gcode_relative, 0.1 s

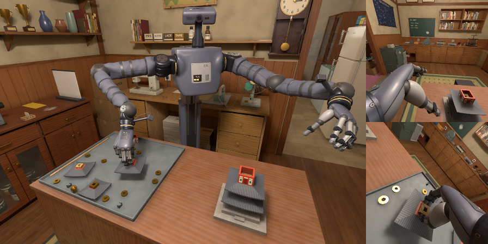R 458 -447 90, 1 0 -100, 96 -29 1, 26, tips 15 25 124, 24 65 126, 6 66 125, -9 40 59, -21 39 54. L 786 144 294, 3 -70 -71, -93 24 -28, 96, tips 15 12 123, 21 -106 124, 4 -106 125, -13 -107 122, -28 -104 102. Base. Camera 1151 -387 580, -88 23 -42, 26 97 -1

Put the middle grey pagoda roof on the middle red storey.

T1 G91 G1 X14.3 Y17.5 Z14.6 A0.0 B-0.1 C-1.0 S11.1
